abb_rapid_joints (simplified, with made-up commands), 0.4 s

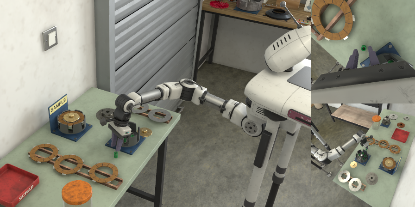R joints -4 96 -84 79 -86 86 5, 674 458 64, 4 20 -98, 98 -19 0, 29. Torso joints 594. Base. Camera -325 1412 1202, 53 -65 -55, -75 -66 6
MoveAbsJ [-4.5,96.0,-83.8,79.1,-86.4,85.7,5.3], v10, fine, tool0;
g_MoveTo 29.2;
Set_torso [593.7];
Set_base [0.0,0.0,0.0];

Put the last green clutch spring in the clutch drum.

MoveAbsJ [-4.3,93.3,-85.3,80.1,-88.8,83.7,5.7], v100, fine, tool0;
Set_torso [591.2];
